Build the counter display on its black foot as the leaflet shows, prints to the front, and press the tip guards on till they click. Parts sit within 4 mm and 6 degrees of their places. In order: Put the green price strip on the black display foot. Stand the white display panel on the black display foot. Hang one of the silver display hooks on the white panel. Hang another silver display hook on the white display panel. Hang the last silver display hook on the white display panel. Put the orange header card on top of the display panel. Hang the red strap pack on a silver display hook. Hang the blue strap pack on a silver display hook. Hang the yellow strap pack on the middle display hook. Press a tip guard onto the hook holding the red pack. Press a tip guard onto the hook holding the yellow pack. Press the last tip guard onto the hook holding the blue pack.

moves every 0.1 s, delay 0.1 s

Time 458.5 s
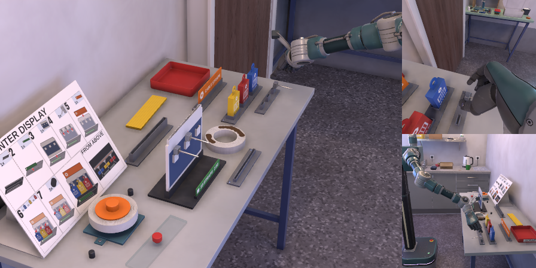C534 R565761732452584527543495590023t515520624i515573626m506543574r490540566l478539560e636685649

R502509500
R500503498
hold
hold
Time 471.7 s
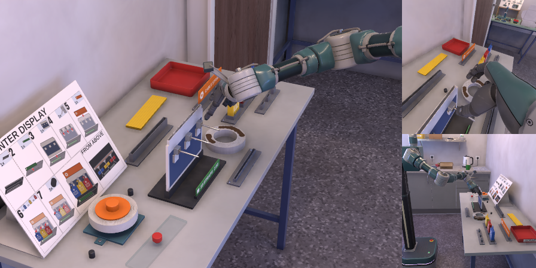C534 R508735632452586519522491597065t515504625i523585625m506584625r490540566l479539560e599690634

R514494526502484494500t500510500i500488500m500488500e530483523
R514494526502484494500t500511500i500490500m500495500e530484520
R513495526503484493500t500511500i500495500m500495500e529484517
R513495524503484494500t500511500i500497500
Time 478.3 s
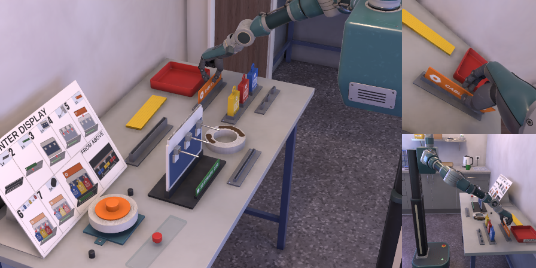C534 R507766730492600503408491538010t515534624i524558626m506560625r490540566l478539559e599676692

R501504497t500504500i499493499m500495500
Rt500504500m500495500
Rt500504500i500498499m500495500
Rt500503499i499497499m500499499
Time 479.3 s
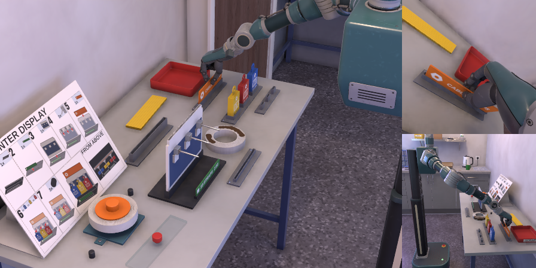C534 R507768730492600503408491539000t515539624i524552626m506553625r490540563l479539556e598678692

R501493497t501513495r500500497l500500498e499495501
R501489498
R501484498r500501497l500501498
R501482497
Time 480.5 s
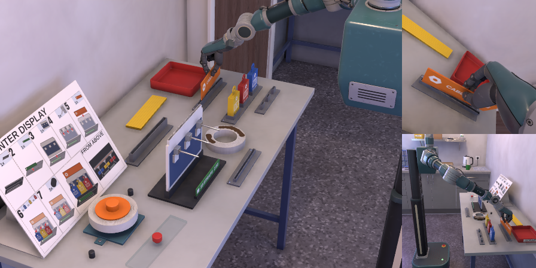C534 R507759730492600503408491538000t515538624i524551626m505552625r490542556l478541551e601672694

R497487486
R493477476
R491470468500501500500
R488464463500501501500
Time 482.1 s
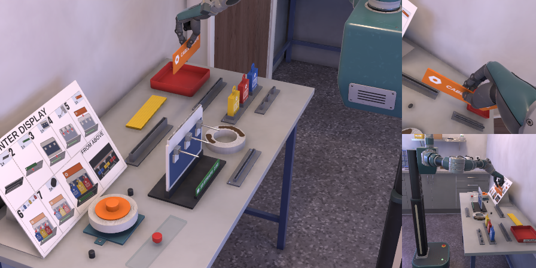C534 R487705675489599504411488544000t515538624i524551626m505552625r490542556l478541551e594656694

R489467466500501501500e477486492
R492475474e482489493
R495483482
R498492491
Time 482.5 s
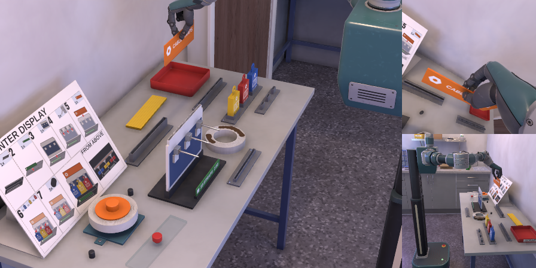C534 R483693662488599504411488545000t515538624i524551626m505552625r490542556l478541551e584650691

hold
hold
hold
hold
hold
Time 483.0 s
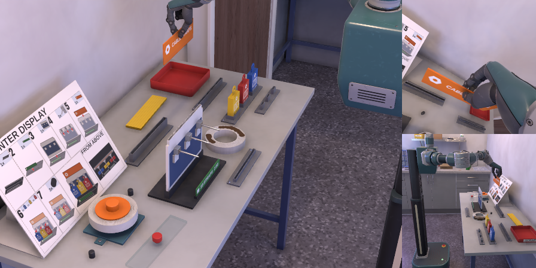C534 R483692661488599504411488545000t515538624i524551626m505552625r490542556l478541551e583649690

R500500499
R500500499500501500500
hold
hold
Rt502513495i497491496m500496498r500501499 B499501500
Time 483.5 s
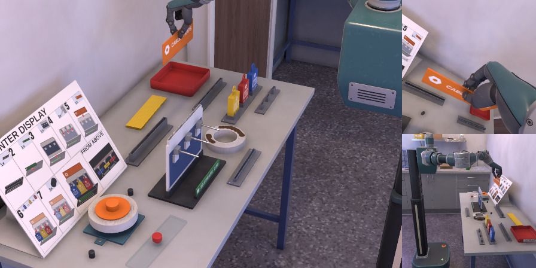C534 R482692661489599504412488546000t515538624i524551626m505552625r490542556l478541551e583649690

B494507500
B485517500
B474529500
B466538500
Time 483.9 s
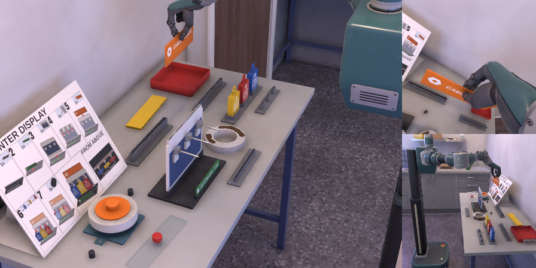C534 R484692657489599504412488546000t514538624i523550625m506553625r490543556l478541551e584649686

B463542500
B464541500
B468536500
B476527500
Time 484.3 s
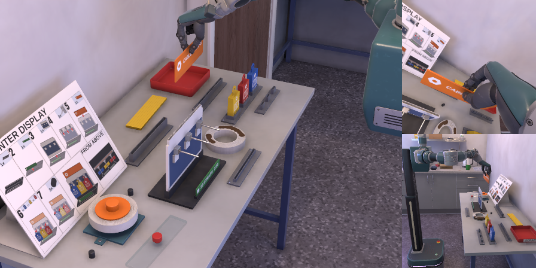C534 R491691632488599505412488545000t514538624i523550625m506553625r490543556l478541551e590649665

B487515500
hold
Ri499492497
hold
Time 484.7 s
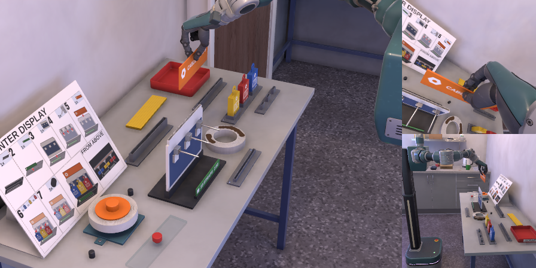C534 R494692626489599504412488546000t514538624i523550625m506553625r490543556l478541551e594649655

hold
hold
hold
hold
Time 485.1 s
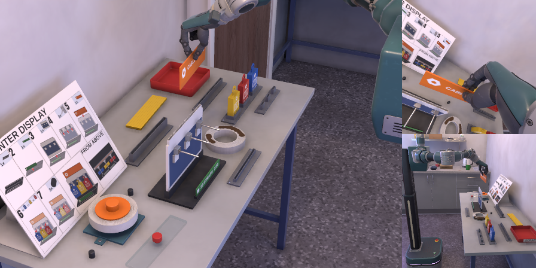C534 R493692626489599504412488546000t515538624i525550625m506553625r490543556l478541551e594649655

hold
hold
R501503498e500505500
R501510498t503514496e500512500
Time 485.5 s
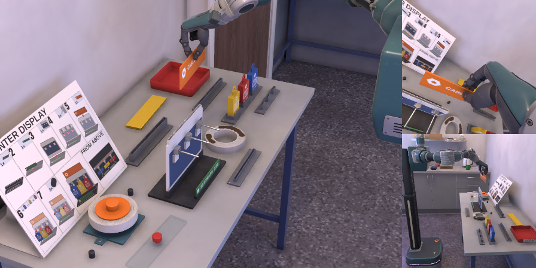C534 R493692626489599504412488546000t515538624i525550625m506553625r490543556l478541551e594649655

R501519498e500519500
R500525499e500523500
R500527499e500526500
R501524498e500525500
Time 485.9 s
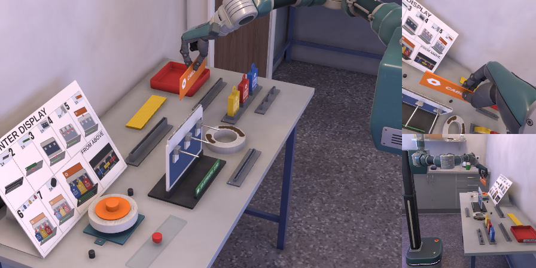C534 R493701626489599504412488546000t515539624i525550625m506553625r490543556l478541551e594656655

R501522498e501524500
R501519498e501522500
R501514499e501519500
R500506499e500511500
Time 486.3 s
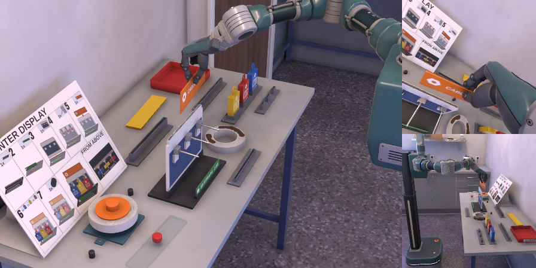C534 R494711626489599504412488546000t515539624i525550625m506553625r490543556l478541551e594666655

R500501498
hold
R501501498
R501500499
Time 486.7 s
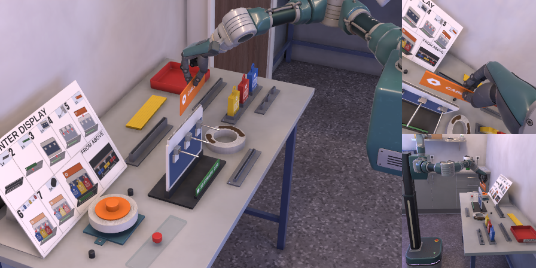C534 R493711626489599504412488546000t515539624i525550625m506553625r490543556l478541551e594668655

R501500498
R499499492
R497500484
R493501473500500501500t504514495i497492496m500494497
R490504465
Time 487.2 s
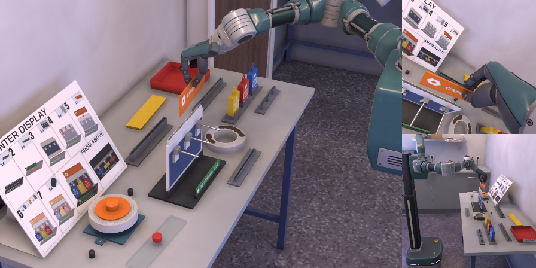C534 R493712623489599504412488546000t515539624i525550625m506553625r490543556l478541551e592669654

R490509467
R492513475500501500500
R496513487e491503495
R499510495
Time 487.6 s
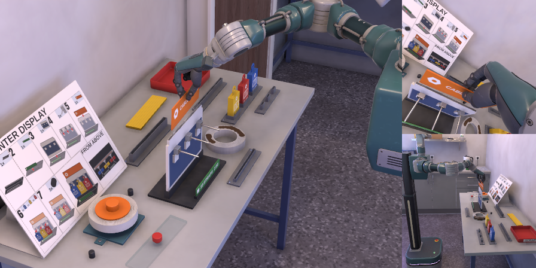C534 R489715611488599504412487546000t515539624i524551625m506553625r490543556l478541551e582671650

hold
R501502498
R501500498
hold
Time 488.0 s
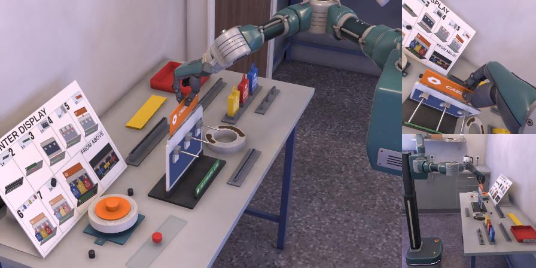C534 R488718610488599504412487546000t515539624i524551625m506553625r490543556l478541551e582671649

hold
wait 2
R500499500
hold
hold
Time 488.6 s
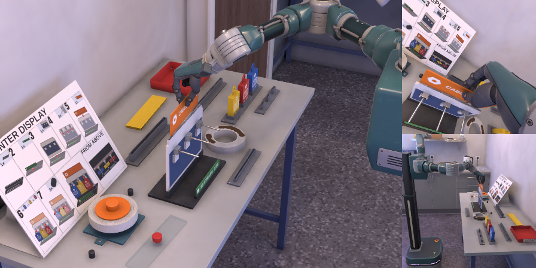C534 R488718610488599504412487546000t515539624i524551625m506553625r490543556l478541551e582671649

hold
R501499498501501500500
R501499498502502500500
R501499497502503499500
R501499497502504499500
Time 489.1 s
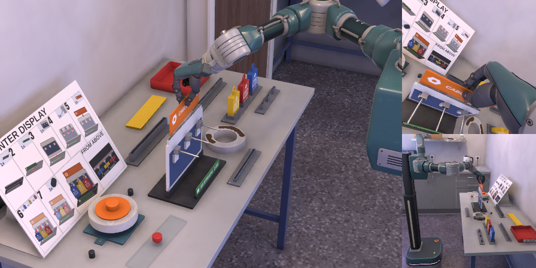C534 R488718610488599506413487548000t515539624i524551625m506553625r490543556l478541551e581671649

R501500497502504499500
R500500498502503499500
R500499498
hold
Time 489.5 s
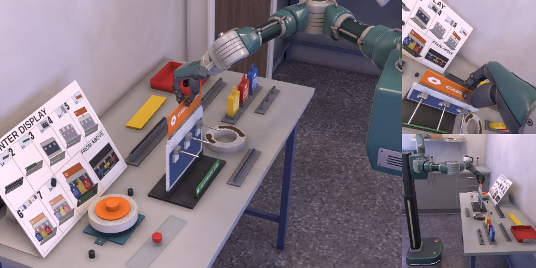C534 R488718610490599509415487552000t515539624i524551625m506553625r490543556l478541551e579670647

hold
R501500499
hold
R500502499
R500503499
R500505499
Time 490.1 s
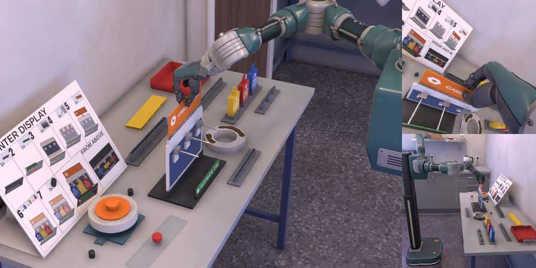C534 R488718610490599509415487552000t515539624i524551625m506553625r490543556l478541551e578670647

R501506498
R501507498
R501507498
R500506499
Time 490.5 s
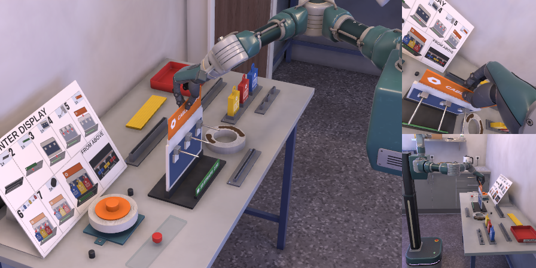C534 R488721610490599509415487552000t515539624i524551625m506553625r490543556l478541551e578672647

R500504499
hold
hold
hold
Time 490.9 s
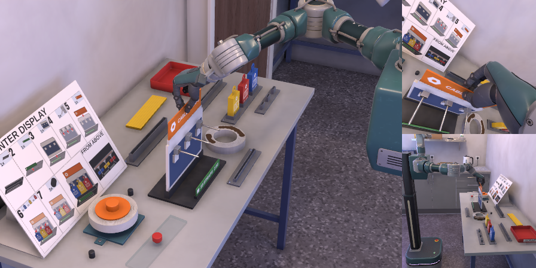C534 R488723610490599509415487552000t515539624i524551625m506553625r490543556l478541551e578673647

Rt502507498i498496499m500497499
Rt499500500i500499500m500499500
Rt500499500i500501500m500501500
Rt500499500i500501500m500502500
Rt501498499i500503499m500503499
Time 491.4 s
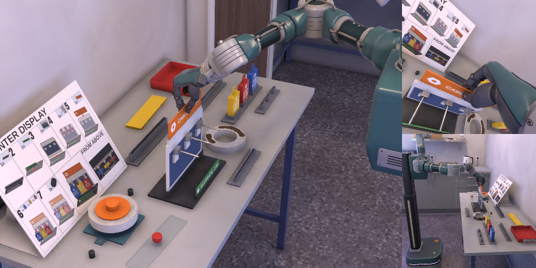C534 R488723610490599509415487552000t515537625i524552626m507554626r490543556l478541551e578673647

Rt501498500m500503500
Rt500495500i500508500m500506500r500499504l500500502
Rt500496500l500499503
Rt500498500r500498507l501498506
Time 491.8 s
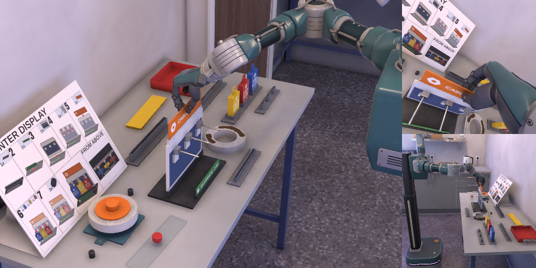C534 R488723610490599509415487552008t516534624i524556625m507558625r490542557l478541552e578673647

hold
Rr500500503l500500503
Rr500500502l500500502
Rr500500502
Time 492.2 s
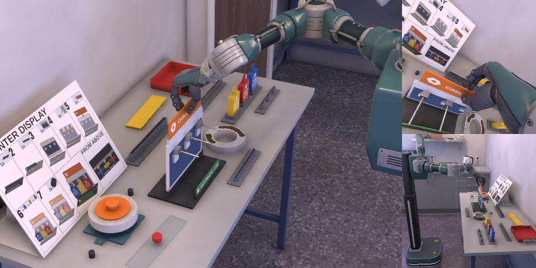C534 R488723610490599509415487552014t516532624i524561625m507562625r490541564l478540558e578673647

hold
Rr500500502l501500501
R501498499t499495500i499506500m500505500
R501494499t499489500i499512500m500511500
R502487500t500484500i500516500m500515500
R503479502500502501500t500483500i500517500m500517500
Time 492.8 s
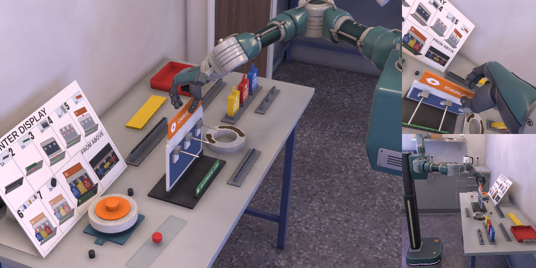C534 R488721610490599509415487552030t515525624i523569625m507569625r490541566l479539559e578672647

R507479508499505504500t500482500i500517500m500517500
R513485515497509507500t500485500i500514500m500515500e518496511
R519493522496512509500t500490500i500509500e524501514
R522499527496513510500e530505516
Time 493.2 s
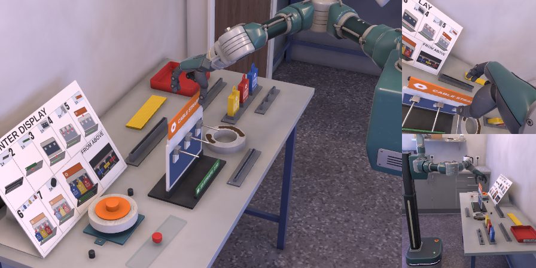C534 R492714615484598507422483560071t515504625i524590626m507590626r490541566l479539559e583670650

R524506531495514511500
R525511536495515512500
R527515540496515512500
R528519542496515511500
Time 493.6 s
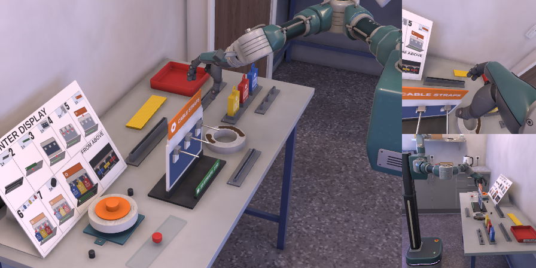C534 R502717630468595505440476576077t515501625i524592626m507592626r490541566l479539559e597674657

R528520542495515511500e543512509
R528520542495515512500e542509506
R528520543496515512500e540506504
R528521543496515511500
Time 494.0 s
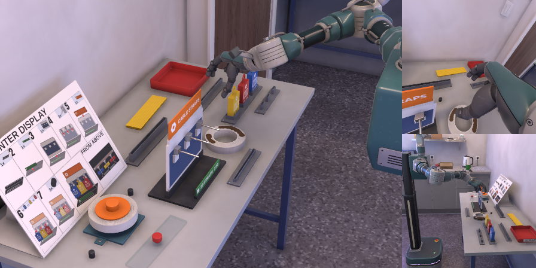C534 R513726649454589507463474589077t515501625i524592626m507592626r490541566l479539559e616680661

R528521543495515511500
R527520542495515512500
R528520542496515512500
R528520542496515512500
